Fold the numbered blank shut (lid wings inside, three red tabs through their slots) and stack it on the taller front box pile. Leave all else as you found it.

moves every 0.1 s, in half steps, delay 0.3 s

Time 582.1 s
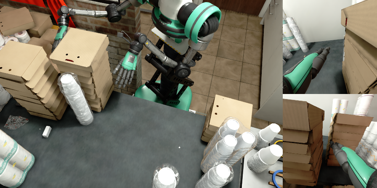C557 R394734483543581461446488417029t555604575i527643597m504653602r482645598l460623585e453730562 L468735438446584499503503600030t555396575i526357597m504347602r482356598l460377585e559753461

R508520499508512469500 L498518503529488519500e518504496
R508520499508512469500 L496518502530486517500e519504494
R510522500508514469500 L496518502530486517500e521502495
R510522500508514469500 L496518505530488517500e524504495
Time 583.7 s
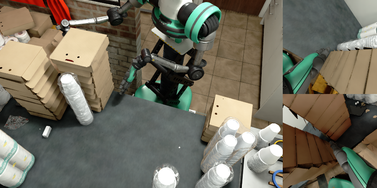C557 R405752481580529447443563448029t555604575i527643597m504653602r482645598l460623585e456734558 L462750443407529522491424564030t555396575i526357597m504347602r482356598l460377585e579756459

R523562455 L457558518e479500505
R522552457 L456548520500500500500e469502515
R520542460 L459540519e468502513
R516528462 L462524514
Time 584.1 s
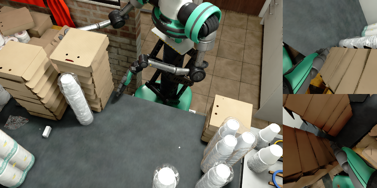C557 R409764474580525446445566449029t555604575i527643597m504653602r482645598l460623585e459737553 L454761446405523521493419558030t555396575i526357597m504347602r482356598l460377585e578755456

R512514467 L469510512
R507506480 L481504509
hold
hold
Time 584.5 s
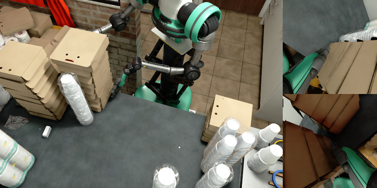C557 R413771466580526446445566449029t555604575i527643597m504653602r482645598l460623585e461738548 L446767450405523521493419558030t555396575i526357597m504347602r482356598l460377585e572755458

hold
hold
R503500500 L500500500
R508498496 L492500504
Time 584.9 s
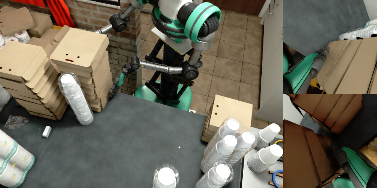C557 R413771465580526446445566449029t555604575i527643597m504653602r482645598l460623585e461738548 L445767450405524521493419558030t555396575i526357597m504347602r482356598l460377585e571755459

R515498493 L482500507
R519498491 L478500509
R519498491 L478500509
R515498493 L484500508
R511498496i500501499 L488500506
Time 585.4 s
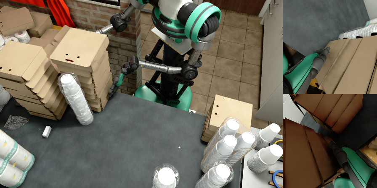C557 R415771464580526446445566450029t555604575i527643597m504653602r482645598l460623585e462740549 L442768451405524521493419558030t555396575i526357597m504347602r482356598l460377585e568755460

R511498496i500501499 L491500506m501502502
R509500494 L492500504
Ri501499501 Lm500502503
R508500496m501497503 L495500504m500502503
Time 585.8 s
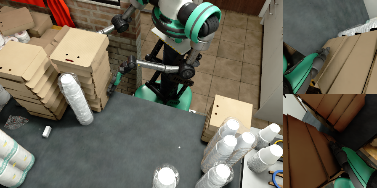C557 R418771463580526446444566450031t555604575i526645595m504655600r482646596l460623585e464741550 L440768452405525520492419559031t555396575i527355595m504345599r483355597l460377585e565754461

Rm501497504r501498502 L494500505i500503503
R508500496i501498502m501496505r501497503 L492500504m500504505
Ri501497503 Lm500505506r499501502
Ri501496504 L495500504i500503504
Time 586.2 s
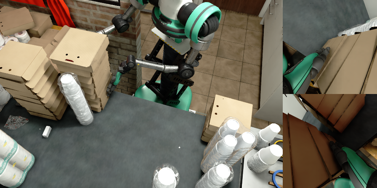C557 R418771463579527445443566451032t555604575i527646594m504656599r482646596l460623585e464741550 L439768452405525520491420559032t555396575i527355595m504344599r483355596l460377585e564754461

Ri500495505r500497504 Lm500506507
Ri500496504m501495505 Li499504505r500502502
R508498496r500497504 Lm500506507r500503503
R515496493i501497503m501494506r501496504 L499498502i499504505m500506507
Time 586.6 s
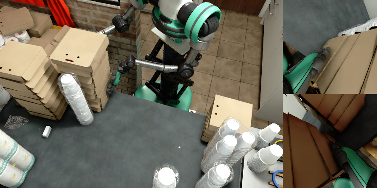C557 R418771463579527445443566451031t555604575i527645594m504655600r482646596l460623585e464741550 L439768452405526519490420559031t555396575i527355595m505345599r482354597l460377585e564754461

R522494491 L504494501m500507507r499501501
R528494489i501497504 L511494498i499504504
R533494489r501496505 L515494496i500503503m500506507
R534496488i501497505m501494507 L519494494i500503503m500507507
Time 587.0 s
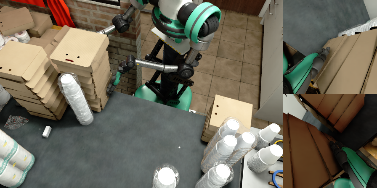C557 R419771462579528445443566451031t555604575i527645594m504655600r482646596l460623585e465742550 L440768452405526519490420559030t555396575i527356597m505346601r482356598l460377585e565755461

R534496488i501496505 L522494494i500504504m500507508r501500500
R535498486i501494507m501494507 L525494493
R537496487m501494507 L528494493m501507508
R538496486 L530496490i501504505
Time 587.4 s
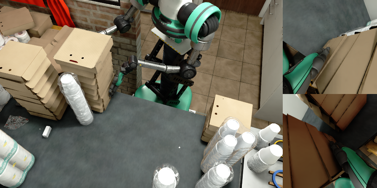C557 R423770461579528445443566451031t555604575i527645595m504654601r482645597l460623585e468744551 L444768450405526519490420559030t555396575i526356596m504346601r481355598l460377585e570755460

R539498487 L531496488m501508508
R539498487 L534496488
R541500485r500498502 L537496487
R541498485i500497503m501496504 L537494487m502506507
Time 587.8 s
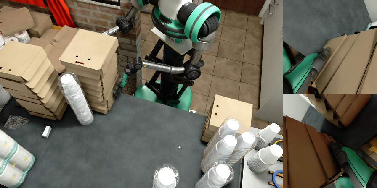C557 R429770459579527445443566451029t555604575i527642598m505653603r483644599l460623585e471746552 L451768448405526519490419558030t555396575i526357597m504346602r482355598l460377585e577756459

R542498486r500499501 L538494486
R542496486i500498502m501497503r500499500 L541496485i501502502m502506506
R541498485i500499501m501498502r500500499 L541496485
R541498485r500502498 L541496485
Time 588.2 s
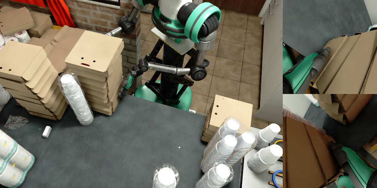C557 R436770457579527445444566451028t555604575i527641599m504652604r482643600l460623585e475749553 L459768445405525520491419558029t555396575i526358599m504347603r482355598l460377585e585756458

R539498487i501500500m501498501 L542496484i501501500m501504504
R538498488m501498501r500502499 L543498482i500500499m501503503
R538496488i501500500m501499501 L543498482i500498497m501502502
R537498487m500497503 L544500480i499497497
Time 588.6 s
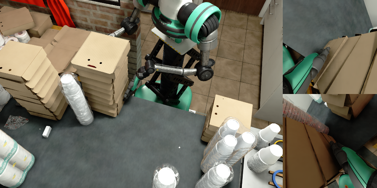C557 R444770454580526446444566450028t555604575i526642599m504652604r482644598l460623585e479751554 L468768441405525521491419558027t555396575i527359600m504350605r482355598l460377585e595754457

R532498487i500500499 L541498481m500499499
R526498485m500498502 L537500477m499496496
R523500479i500501499m501499502 L531500475m499496495
R522498474 L519500474
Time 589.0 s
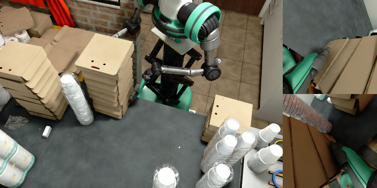C557 R451769452580526446445566450028t555604575i527642598m505651604r482645598l460623585e483752554 L477768437405524521492419558027t555396575i527357597m505351607r482355598l460377585e604751455

R521498468m501500501 L509502474m500498498
R517500467m500501499 L502502474
R509500467 L499500472
R504500468 L495502474
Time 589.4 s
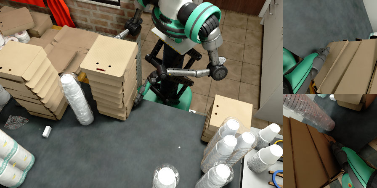C557 R456769447580526446445566450028t555604575i527643597m504652604r482645598l460623585e484753552 L482768432405524521493419558029t555396575i526357597m504347602r482355598l460377585e609749452

R504500468r500497503 L493502475
R503502472r500497502 L492502477
R502502474r500498501 L491502478
R501504478r501500499 L489504484i501501501m500501501
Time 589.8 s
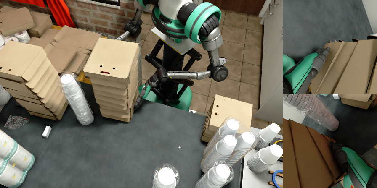C557 R458769440580526446445567450029t555604575i527643597m504653602r482645597l460623585e484752547 L482768427405524521493419558030t555396575i526357597m504346601r482355598l460377585e608748449

R501504481r501500500 L489506487
Ri499500500r501500500 Li501501502m500502502
R502502494m501499501r501500500
hold
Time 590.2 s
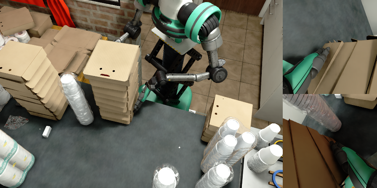C557 R458770435580526446444566450030t555604575i527643597m504654602r482645596l460623585e483751543 L481769423405524521492419558031t555396575i527356596m504346601r482355598l460377585e605748448

Lm500502502
R504500498 Li500502503
R505500494498498499500m500498502 L493500500
R504500491r500500501 L491500498500500503500m499502503
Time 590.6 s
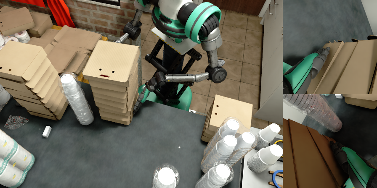C557 R458770434580527446444566450030t555604575i526644596m505654601r483646596l460623585e483751542 L480769422405525520491419558030t555396575i527355596m505346601r482355598l460377585e605748447

R505498486498496499500t501500499m500497503 L491500496i500505505
R506498485r500499502l501499501 L491500496503500502500
R505498484i501499501r500497503 L489500494i499504504
R505498484500496497500t499501500i501499502m501497504r500498503 L489498494502500504500i499503503
R505498484m501497504r500497503l501499502 L491500496
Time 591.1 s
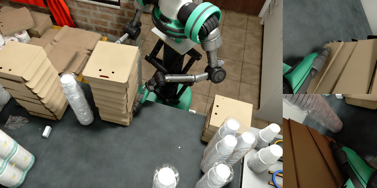C557 R458770433580527446444566450030t555604574i526644596m504655600r482647595l460623584e482750541 L480769421405525519490420559031t555396575i527355596m504346601r482355598l460377585e604749447

R506500485498494496500t500501500i501498502r500497504 L491500496i500504504
R506500485i500497503m501496505r501498502 L490500497i500504505
R508500486t501499500i500497503r501497504 L490502497
Ri500498502m501495506r501496504l500499501
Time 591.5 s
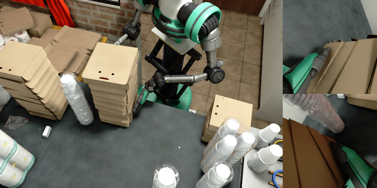C557 R457770430580527447444566450030t555604574i527645596m504655600r482646596l460624584e481749538 L479769419405526517489420558031t555396575i527355595m504345601r482355598l460377585e603749447

Rr500497504 Li500506507
Rt499500501m502496505r500496504 Li500507507m499504504
Rl500498502 Li500507508
R510500497m502496504 L494500505m499505505
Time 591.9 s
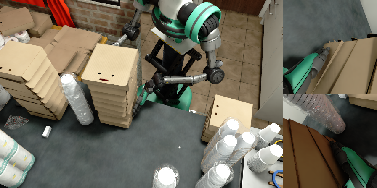C557 R457770428580527447444566450030t555604574i527644596m504654601r482646596l460623585e481749537 L478769417405526517489420559032t555396575i527354594m504345600r482355598l460377585e602749446

R504500501t501500500m502497504 L502496504
R500500507496496495500t501500500r501496504e488496509 L512494501i499507508m499505505
R494500511i500498502m501496504 L518492499502506507500i499507507m499505505
R491500513496498495500t501500500i500499501e482496514 L520490497502506507500m500504504
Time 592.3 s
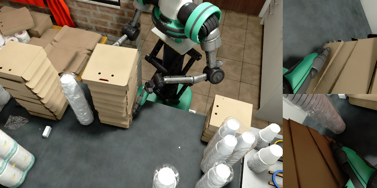C557 R457770428580528447444566450030t555604575i527644596m504654601r482645597l460623585e481749537 L479769417405526517488420559030t555396575i527355595m504346601r482355598l460377585e603749446

R488500513t499500500i500501499m500496503l500501499e481496516 L524492495m501500501
R488498513m500499501r499501499e484496515 L525492493502504504500i500501501m501497497
R491498508t497501500m499500498r499503498e491496508 L525494493i501496496m501496496
Rt498501500m499504495r499503497 L522494494500502503500i501494494
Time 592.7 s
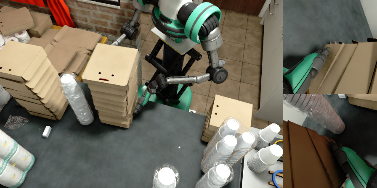C557 R455770430581525448446566448027t557603575i527642598m506650607r483642600l460621587e477748540 L482768417405523520492419558024t555396575i526362602m504352607r482355598l460377585e608746445

Rt498501500m499505494 L515496496m500498498
Rt501500500r500501498
Rr500502497
Rm500504495
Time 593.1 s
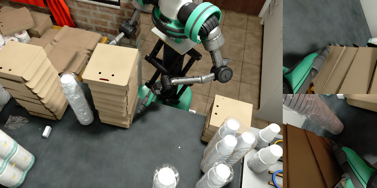C557 R454770432582524448447566447026t554604575i527643597m505647609r482645598l460622586e476747541 L487766415405521522495418557029t555396575i527358598m505347603r482355598l460377585e613743444

R499500502t499500500 L499500502
R496500502t501500500m500504495 L496500502
R493500502500502500500r500503497 L493500502500502500500 B499501502
R489498504t501500500 L488500503 B497503503
R485498507r500503497 L485498504500502500500 B496504504
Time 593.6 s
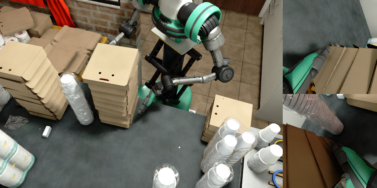C557 R453770432582524448447566447027t555604575i527643597m504649608r483643601l460622586e476747541 L487766415405521522495418557029t555396575i527357597m505347602r482355598l460377585e613744444

R484498508500502500500r500502497 L481498506 B495505505
R478500509 L475500507500502500500 B494506506
R472502511500504500500t501500500 L470500507500504500500 B493507507
R468498513r500501498 L468500509500504500500 B492507508
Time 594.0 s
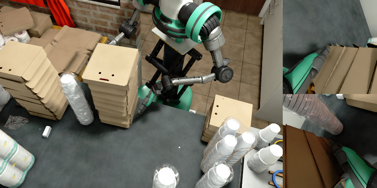C557 R453770432582524448447566448027t556604575i527643597m504649607r483646597l460622586e477747540 L487766415405521522495418557029t555396575i527357597m505347602r482355598l460377585e612745444

R467498515500504500500r500501498 L464498508500504500500 B491508509
R463498517500504500500 L460498510500504500500 B490509510
R460500518500504500500t499500500 L459498512500504500500e460508490 B490510510
R460500518500504500500 L456500512500504500500 B489510511
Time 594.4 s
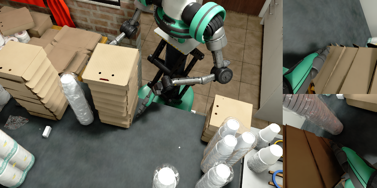C557 R453770432582524448447566448028t557603575i527643597m504649607r483643600l460622586e478746539 L487767415405521522495418557029t555396575i527357597m505347602r482355598l460377585e612747445

R457500518500504500500 L452500512500504500500 B489510512
R453498520500506500500 L451498513500504500500 B488511512
R452498522500506500500 L449498515500506500500 B488511512
R455500521500504500500 L449500515500506500500 B487511513
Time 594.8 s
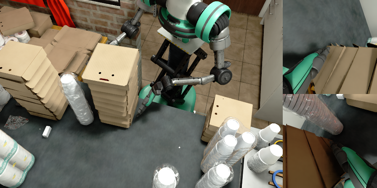C557 R453770432582524448447567448028t556604574i527643597m504649607r483642601l460622586e481744537 L487766415405521522495418557030t555396575i527357597m504347602r482355598l460377585e612749445

R453500520500504500500 L449500515500504500500 B487512513
R450500520500506500500 L449500515500504500500 B487512513
R453498520500506500500 L449498512500504500500 B488512512
R453498520500506500500 L449498512500506500500e454496491 B488511513
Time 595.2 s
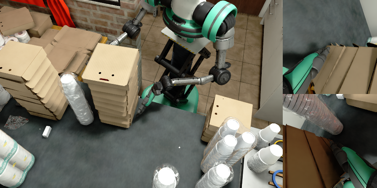C557 R453770432582523448447567447028t556604574i527643597m504649607r483642601l460622586e484741535 L487766415405521523496418557030t555396575i527357597m504347602r482355598l460377585e611751447

R453500520 L451498513e457494491 B488511512
R456500520500504500500 L453500513500504500500 B488510512
R459498519500506500500 L456500512498504499500 B489510511
R461500519 L459500512498504499500 B490510511
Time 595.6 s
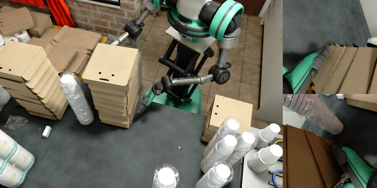C557 R453770432582523447447567447028t556604574i527643597m504649607r483642601l460622586e486738532 L487766415405521522496418557030t555396575i527357597m504347602r482355598l460377585e611750447

R462500514500504500500 L460498510500504500500 B491509510
R465500511500504500500 L462500507500504500500 B491508509
R469500512500504500500 L466500510501504498500 B492508508
R473498513 L471498509 B493507507
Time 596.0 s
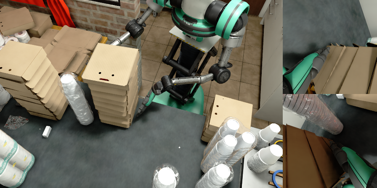C557 R453770432582523448447567447028t556604574i527643597m504649607r483642601l460622586e489735529 L487766415405521522495418558030t555396575i527357597m504347602r482355598l460377585e611749448

R477500511502502501500 L477498508500502500500 B494506506
R480500507502502501500 L479500505 B495505505
R484500508500502500500 L482500504500502500500 B496504504
R489500504 L489500502 B497502503
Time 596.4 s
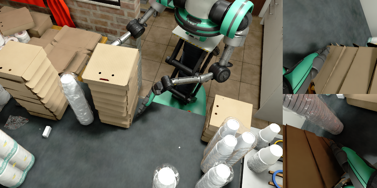C557 R454770432582523448447567447028t556604574i527643597m504649607r483642601l460622586e490733527 L487766415405521522495418557030t555396575i527357597m504347602r482355598l460377585e611748449

R493500502 L493498502 B498501502
hold
R499500502 L499500502
hold
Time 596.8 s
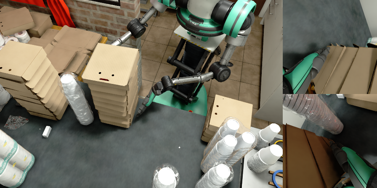C557 R454770432582523448447567447028t556604574i527643597m504649607r483642601l460622586e491731526 L488766415405521522495418557030t555396575i527357597m504347602r482355598l460377585e611747450

hold
hold
R497492525507502500500 L535472493490498503500e537502487
R494486552514502501500 L567444487482496504500e569506484
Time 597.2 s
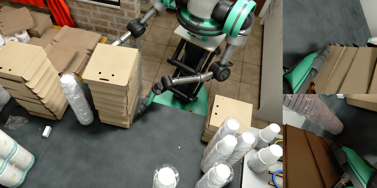C557 R453770432582523448447567447028t556604574i527643597m504649607r483642601l460622586e491731526 L487766415405521522495418557030t555396575i527357597m504347602r482355598l460377585e611747450

R499484566516500499500 L581428485478500506500e580504482
R505486564514496498500 L578426485477506508500e579498481
R504488562511492498500 L573424485477510511500e579490476
R502490561510490497500 L571422485477512511500
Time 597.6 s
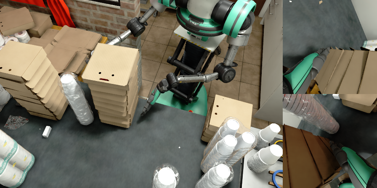C557 R453768441581528449447571453028t556604574i527643597m504650607r483642601l460622586e491734534 L498757413404521519496424565030t555396575i527357597m504347602r482355598l460377585e622748447

R507492562510490497500 L570420489477514511500
R511492563511490498500 L570418489477512511500
R513492564511490498500 L570416489477512511500
R513492564510490497500 L570418489477512511500e579458474
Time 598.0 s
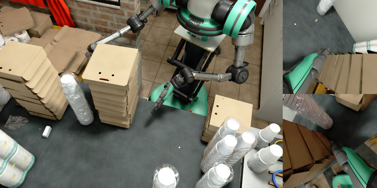C557 R454766454584530456450575456028t556604574i527643597m504650607r483642601l460622586e490735543 L513741411404518523506436577030t555396575i527357597m504347602r482355598l460377585e638745443

R513492564510490497500 L568420488477512511500
R511492560510490497500 L563426489478512509500
R506494536507494498500 L539452494487508508500
R502498514 L514482498
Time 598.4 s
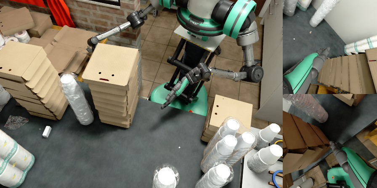C557 R456765468588532464454579459028t556604574i527643597m504650607r483642601l460622586e490735552 L528724409405516528517451586030t555396575i527357597m504347602r482355598l460377585e654737438

hold
L500500497500500500500
Rm500504496 L500500500
hold
